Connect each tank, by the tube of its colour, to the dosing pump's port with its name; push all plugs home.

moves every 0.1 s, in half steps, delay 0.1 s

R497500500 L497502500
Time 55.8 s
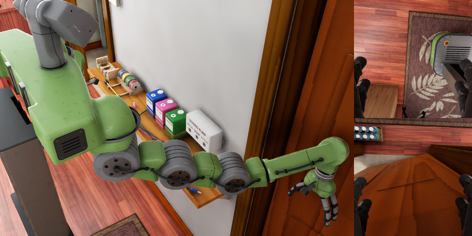C539 R615744434500600500442500581126t518426647i518574647m482574647r482426647e540693421 L399744561500600500558500419126t518574647i518426647m482426647r482574647e405710490

R474500487500506500500t500506500i500495500m500495500r500505500
R437500466500516500500t500510500
R425502459500518500500t500504500i500496500m500496500r500504500 L497504500
R441502468500514500500t500502500i500496500m500496500r500504500
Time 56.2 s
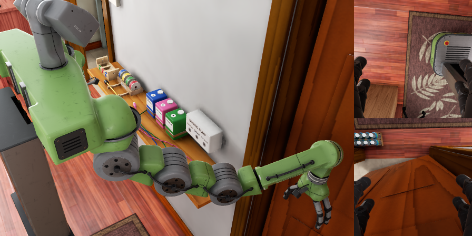C539 R607744429500600500448500586119t518434647i518569647m482569647r482431647e535702419 L399744562500600500558500419126t518574647i518426647m482426647r482574647e405710490

R455502478501512502500t500501500i500496500m500496500r500504500
R459504480500510503500
R457504477498510501500t500499500
R442502470498514501500t500507501i500488502m500488502r500512502
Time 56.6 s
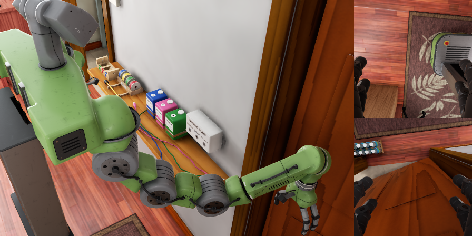C539 R597744424501600500456500590114t518435647i518565647m482565647r482435647e526711416 L399744561500600500558500419126t518574647i518426647m482426647r482574647e405710490

R429500462501518502500t500501500i500499500m500499500r500501500
R417500455501520502500t500505501i500492501m500492501r500508501
R414500453498522501500t500498499i500505498m500505498r500495498
R437500466498516501500t500498499
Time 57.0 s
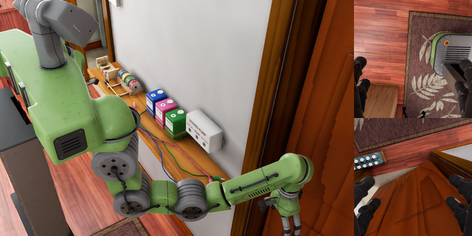C539 R581744415501600500468500595104t518439648i518558648m482558648r482442648e511711412 L399744561500600500558500419126t518574647i518426647m482426647r482574647e405710490

R475502486i500506499m500506499r500494499
hold
hold
hold
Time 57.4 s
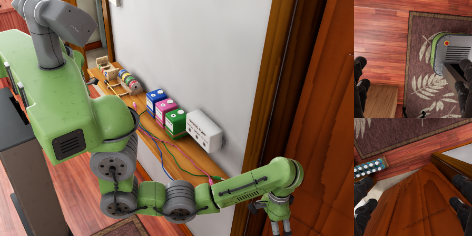C539 R576744412500600500473500596112t518436647i518564647m482564647r482436647e504711410 L399744562500600500558500419126t518574647i518426647m482426647r482574647e405710490

hold
R494500499
R493502497
hold
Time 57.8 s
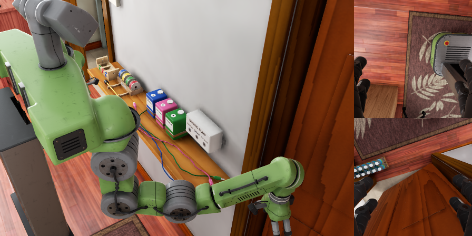C539 R575744412500600500473500596112t518436647i518564647m482564647r482436647e504710410 L399744561500600500558500419126t518574647i518426647m482426647r482574647e405710490

hold
hold
B499504501
B498513503
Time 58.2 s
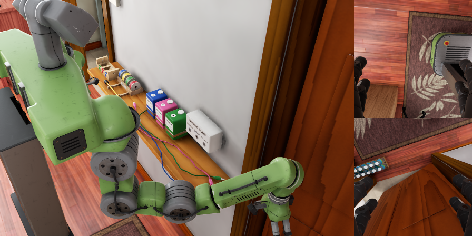C539 R575744412500600500473500596112t518436647i518564647m482564647r482436647e503711410 L399744562500600500558500419126t518574647i518426647m482426647r482574647e405710490

B496525505
B494536507
B492545509
B490553510
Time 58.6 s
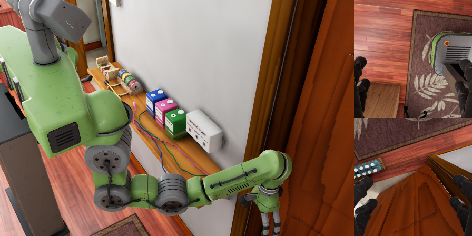C539 R567745423500600500471500596112t518436647i518564647m482564647r482436647e496710418 L388743569499600501560501420126t518574647i518426647m482426647r482574647e398710497

B489558511
B489559512
B490559512
B490557511
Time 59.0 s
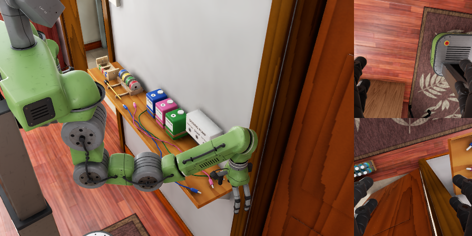C539 R548744447500600500468500595112t518436647i518564647m482564647r482436647e479710438 L364744587500600500562500422126t518574647i518426647m482426647r482574647e377710513

B491551510
B492544509
B494536507
B495526505
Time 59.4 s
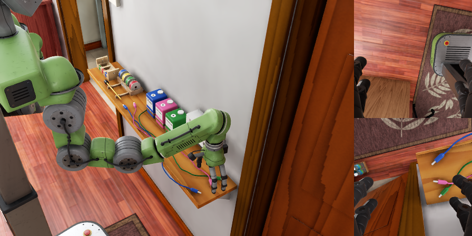C539 R531743467500600499465501594112t518436647i518564647m482564647r482436647e462711456 L343744601500600500565500424126t518574647i518426647m482426647r482574647e358710528

B497514503
hold
hold
hold
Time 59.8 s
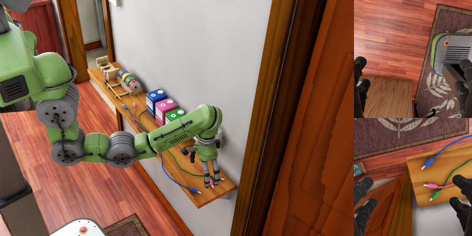C539 R528744471500600500465500594112t518436647i518564647m482564647r482436647e457711462 L338744604500600500565500424126t518574647i518426647m482426647r482574647e352710533

hold
hold
hold
hold
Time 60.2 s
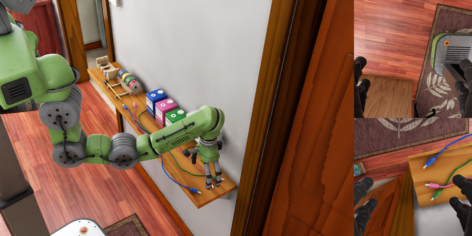C539 R528744470500600500465500593112t518436647i518564647m482564647r482436647e457711462 L339744603500600500565500424126t518574647i518426647m482426647r482574647e352710533

hold
hold
R502508503501510502500t500504500i500498500m500498500r500502500 L519504558500514500500t500498500i500502500m500502500r500498500
R503512510504518502500t500510500i500493500m500493500r500507500 L539506621500528500500t500492500i500508500m500508500r500492500
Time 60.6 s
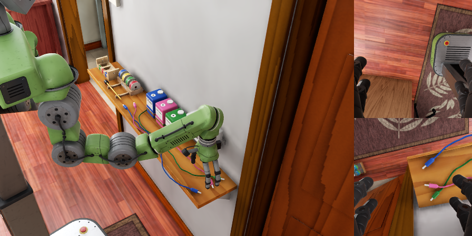C539 R528744471500600500466500594112t518436647i518564647m482564647r482436647e457711462 L339744605500600500564500423126t518574647i518426647m482426647r482574647e352710533

R503514514504522502500t500513500i500488500m500488500r500512500 L550508628499534498500t500488500i500512500m500512500r500488500
R503514517502524503500t500509500i500489500m500489500r500511500e508492502 L556508606501536497500t500489500i500511500m500511500r500489500
R503516514505526504500t500505500i500489500m500489500r500511500e510490501 L561506574503536498500t500492500i500511500m500511500r500489500e513490564
R505514509505526504500t500503500i500488500m500488500r500512500e507492500 L563504542503536498500t500494500i500511500m500511500r500489500e516490537
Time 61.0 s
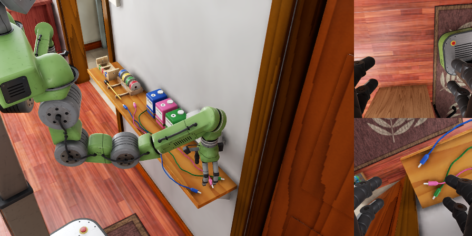C539 R529747474497600502482497598088t518449647i518553647m482553647r482447647e458711462 L351745630500600498543498410106t518561647i518439647m482439647r482561647e351709556

R504514507505526504500t500504500i500488500m500488500r500512500e508494502 L565504516503538498500t500495500i500511500m500511500r500489500e518492520
R503516510505526504500t500506500i500488500m500488500r500512500e508498502 L565504502502538496500t500495500i500511500m500511500r500489500e518494508
R504516511504526502500t500508500i500488500m500488500r500512500e508498502 L567506496501536497500t500493500i500511500m500511500r500489500
R505516513504524502500t500508500i500488500m500488500r500512500e505496501 L566508495501536497500t500492500i500511500m500511500r500489500
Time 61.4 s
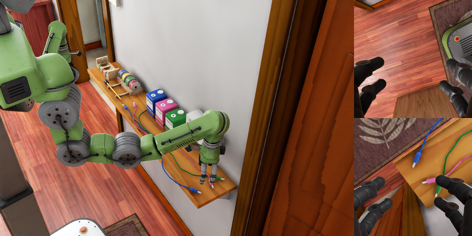C539 R530750477495600507503494600068t518454647i518538647m482538647r482462647e460711463 L366746634501600499516499401086t518554647i518452647m482452647r482548647e355707562

R503516514505524504500t500508500i500489500m500489500r500511500e507498500 L567508496501536497500t500491500i500512500m500512500r500489500e521492504
R502514512505526504500t500511500i500495500m500495500r500505500e507498500 L566506499499536498500t500491500i500512500m500512500r500488500
R504514511504526502500t500512500i500496500m500496500r500504500e504496502 L564506500499538498500t500491500i500512500m500512500r500488500
R504516511504524502500t500502500i500495499m500495499r500505499 L563506501501538497500t500491500i500505500m500505500r500495500e524488514
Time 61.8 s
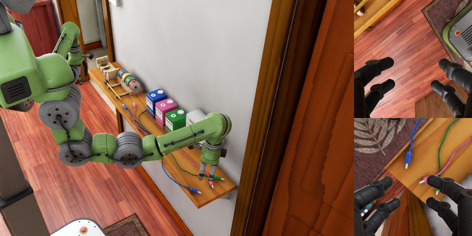C539 R531753480493599510522491597045t518467647i518528647m482528647r482472647e461711463 L381747634501600498488498401060t518543647i518466647m482466647r482534647e360707563

R504514511505524504500t500509498i500482495m500482495r500518495 L564506500501536497500t500489500i500506500m500506500r500494500
R502514512505526504500t500504500i500500499m500500499r500500499 L565506497501536497500t500488500
R502516512504526502500t500503500i500505501m500505501r500495501 L565508493501536497500t500494498i500511497m500511497r500489497
R504516511504526502500 L565510488499536498500t500499500i500501500m500501500r500499500
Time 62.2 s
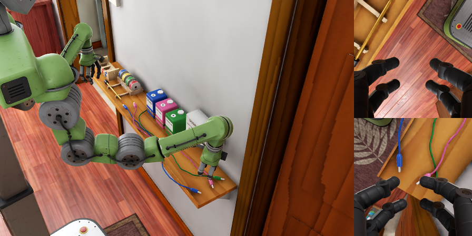C539 R532756483493599515541490591029t518474646i518520645m482520645r482480645e462713463 L396748633502600498460499408040t518529647i518473647m482473647r482527647e365706566

R504514511505526504500 L564512487499536498500t500498500r500501500
R502514512505524504500 L564514487501536497500
R502516512505524504500 L562518488501534497500
R504514511504526502500 L560520489499532498500
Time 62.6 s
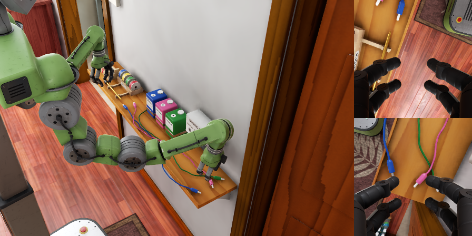C539 R533759486493598519558489581037t518473646i518526646m482526646r482474646e463716463 L410751631502600497436499423037t518527647i518474647m482474647r482526646e371707567

R502514512504526502500t500501500 L559522490499532498500
R503516514505524504500 L559524490501532497500
R502516512505524504500 L558528492501532497500
R502514512504526502500 L558528492501532497500
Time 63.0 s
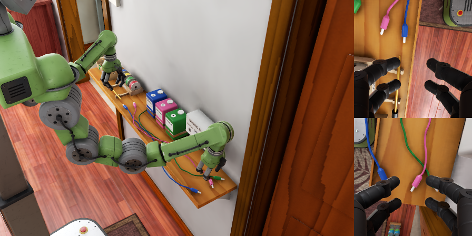C539 R535762489494597523573489568036t518474646i518526646m482526646r482474646e464718464 L424756629502600496419499441037t518526647i518474647m482474647r482526646e378709569

R502514512504526502500 L555530492499532498500
R502514512505526504500 L555530492499530498500
R502514512506526503500 L556530493501530497500
R502514512504524502500 L555530492501530497500
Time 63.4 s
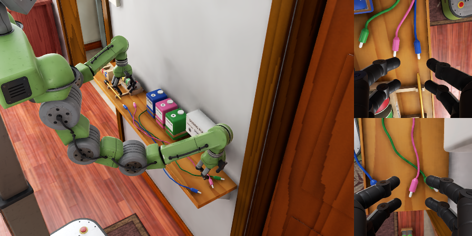C539 R536765492496596527585489551036t518474646i518526646m482526646r482474646e463721464 L437762627501600495408499462037t518526647i518474647m482474647r482526646e385710572

R500512509503516501500 L537520493501522497500
R499504503503508501500 L514508497
R497500499
R497500499500500500500
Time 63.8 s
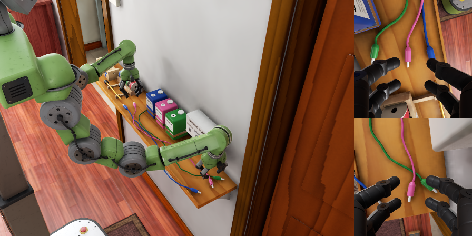C539 R537767494498596530590489542036t518474646i518526646m482526646r482474646e463723464 L444766626501600495403500474037t518526647i518474647m482474647r482526646e390710573

hold
hold
hold
R498502501 L496504500
hold
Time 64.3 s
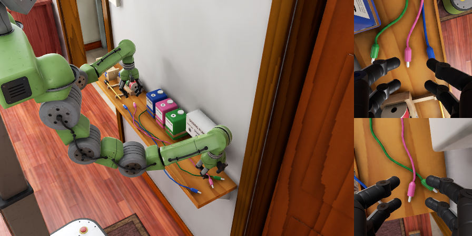C539 R536767494497596529590490542036t518474646i518526646m482526646r482474646e463723464 L444766626501600495403500474037t518526647i518474647m482474647r482526646e390710573

hold
hold
R498516501t500503500i500496500m500496500r500504500 L502512492t500496500i500505500m500505500r500497500
R498532504t500504500i500495500m500495500r500505500 L507524484t500495500i500506500m500506500r500495500
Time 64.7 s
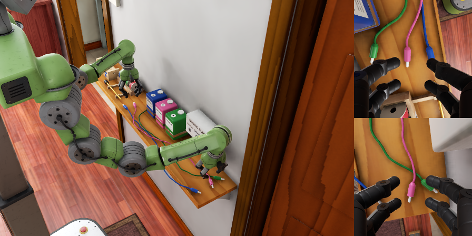C539 R536767494498596529590489542036t518475646i518526646m482526646r482474646e463723464 L444766626502600495403500474036t518526647i518474647m482474647r482526646e390710573

R498540504t500504500 L510528481t500495500
R499538503t500502500i500499500m500499500r500501500 L511528482t500496500i500504500m500504500r500495500
R497534502t500503500i500495499m500495499r500505499e501500502 L511528482t500497499i500505498m500505498r500496499e506514494
R496530505t500501500i500498500m500498500r500502500e499506503 L511526482t500494498i500511496m500511496r500491497e505508497
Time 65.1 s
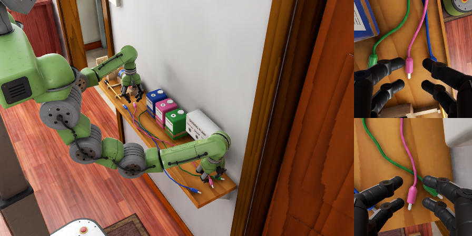C539 R536776495497596529590490542027t518479646i518522646m482522646r482478646e462725464 L446772622501600495403500474024t518520646i518480647m482480647r482520646e390713571

R497526506t500502499i500496499m500496499r500504499e501504502 L510526481t500499500i500500501m500500501r500499500e505508493
R499522505t500507498i500491497m500491497r500509497e500504504 L508526482t500501501i500497501m500497501e502504496
R498512504t500501500i500498500m500498500r500502500e501500502 L504516491i500495502m500495502e503504498
Rt500504499i500494498m500494498r500506498 Lr500502501
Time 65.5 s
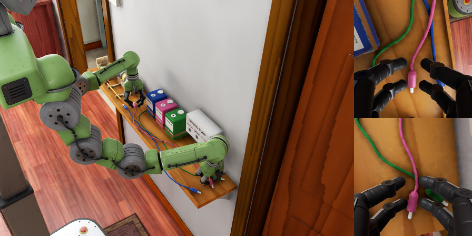C539 R536781496497596529590490542015t518484645i518515645m482515645r482485645e462726464 L449777618501600495403500474020t518518646i518483646m482482646r482518646e391715569

R497502499t500497501i500505502m500505502r500495502
Rt500500502i500501502m500501502r500499502
Rt500502502i500499502m500504502r500501502
hold
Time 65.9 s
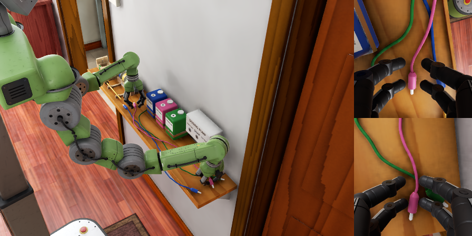C539 R536781496497596529590489542018t518483647i518516646m482517646r482485646e461726464 L449778618501600495403500474022t518519647i518481647m482481647r482519647e391716568

Rt500506500i500495500r500504501
Rt500506499i500495500r500505500
Rt500506500i500495500r500505500
Rt500505500i500495500r500505500
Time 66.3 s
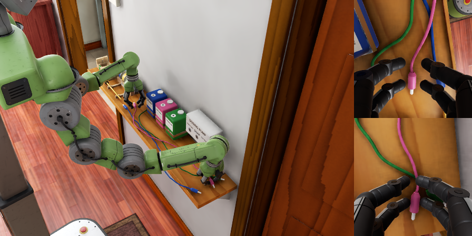C539 R536781496497596529590490542005t518490647i518511647m482518647r482489647e461726465 L448778618501600495403500474022t518519647i518481647m482481647r482519647e391716568

Rt500505500i500495500r500505500
Rt500501499i500498499m500497499r500502499
Rt500504497i500493496m500491497r500507496
Rt500508496i500488494m500485495r500512494
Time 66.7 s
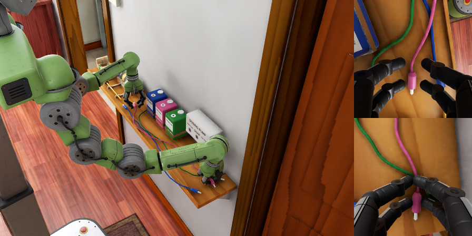C539 R536781496497596529590490542000t518493647i518507647m482519647r482492647e461726465 L448778618501600495403500474022t518519647i518481647m482481647r482519647e391716568

Ri500489495r500511495
Rt500502500i500497499m500495499r500503499
Rt500501499i500498499
R496502498t500501499
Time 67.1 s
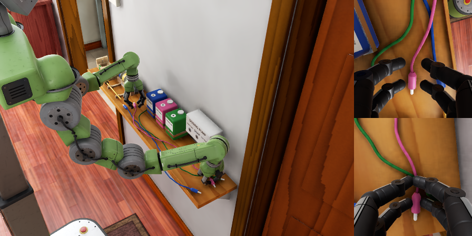C539 R536781496497596529590490542000t518494646i518507646m482517647r482492646e461726464 L449778618501600495403500474022t518519647i518481647m482481647r482519647e391716568

R492502486496500500500m500495498
R490502474490500503500
R489502472483502507500
R491502475479504507500
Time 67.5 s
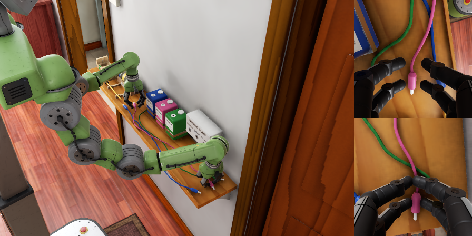C539 R535781492496597524590493542000t518494646i518507646m482517646r482491646e461726464 L449778618501600495403500474022t518519647i518481647m482481647r482519647e391716568

R494500485484502504500t500498500i500501500m500497499r500500499
R497498495t500492501i500508501m500500499r500494500
Rt500488500i500512500m500502500r500490500
Rt500489500i500511500m500503500r500490500
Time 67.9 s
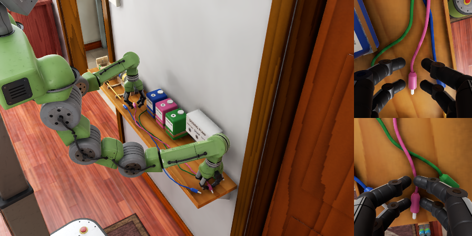C539 R534781489493599516591500541006t518489647i518511646m482517646r482488646e462725465 L449778618501600495403500474022t518519647i518481647m482481647r482519647e391716568

Ri500507500
Rr500497500
hold
R498502501 L499504498
R499506505495502499500t500504499i500495499m500495499r500505499 L499512498
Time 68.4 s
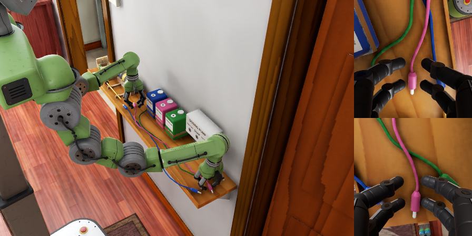C539 R534781489493599516591500541024t518480646i518519646m482520646r482480646e462725465 L449778618501600495403500474022t518519647i518481647m482481647r482519647e391716568

R499508510488504495500t500501500i500499500m500499500r500501500 L499522498500498500500
R499510510484504493500t500504499i500495499m500495499r500506499 L500528500
R499510510486504492500t500499501i500502501m500501501r500499501 L500528500
R499508505491502496500m500502501 L497518499
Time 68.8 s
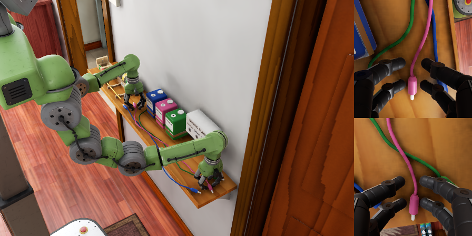C539 R534782490496600508592500539019t518482646i518517646m482517646r482482646e461725467 L449781618501600495404500473022t518519647i518481647m482481647r482519647e391717569

R498508501497500499500r500497501 L496510498500498500500
Rm500503501r500496501
Rt500503500i500497500m500500501r500500501 Lt500497500i500503500m500502501r500498501
Rt500505500i500495500m500497501r500503501 Lt500495500i500505500m500504500r500496500
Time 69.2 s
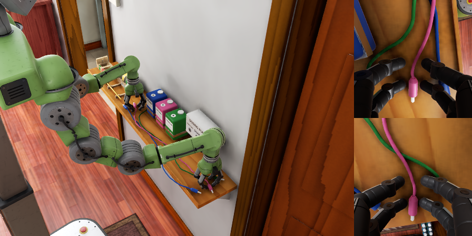C539 R534783491499600505592499538022t518481647i518519647m482517646r482483646e461725469 L449782618502600496404500472022t518519647i518481647m482482646r482519646e392717569

Rt500505500i500495500m500497501 Lt500495500i500505500m500504500
Rt500505500i500495500m500496501r500504501 Lt500495500i500505500m500505500r500495500
Rt500505500i500495500m500495500r500505500 Lt500495500i500505500m500505500r500496500
Rt500505500i500495500m500494500r500505500 Lt500495500i500505500r500496500
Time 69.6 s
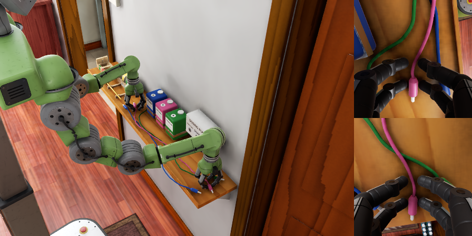C539 R535782491499600504592499538011t518487647i518514647m482515647r482485647e461725469 L449782618502600496404501472011t518513647i518486647m482484646r482516646e392717569

Rt500505500i500494500m500497500r500501500 Lt500495500i500506500m500505500r500495500
Rt500505500i500494500m500499500 Lt500495500i500506500m500501500r500498500
R496510500t500506499i500494499m500499499 Lt500495500i500506500m500500499r500501500
Rt500507499i500493499 L496512498t500494500i500507499m500500499
